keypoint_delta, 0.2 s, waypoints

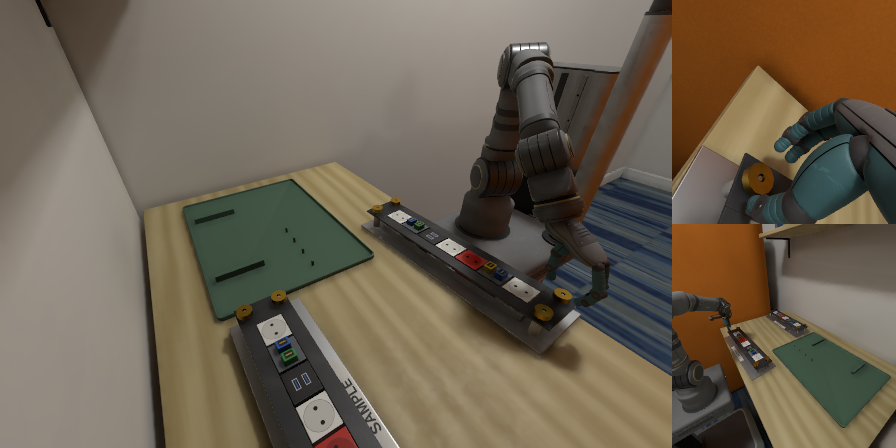R 363 372 364, 0 100 0, 35 0 -94, 42, tips 13 12 104, 17 67 105, 3 67 105. Base. Camera 453, -2 55 83, 100 3 0

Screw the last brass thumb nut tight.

R500514499500501502500501502t500500500i500500500m500499500 B500500500
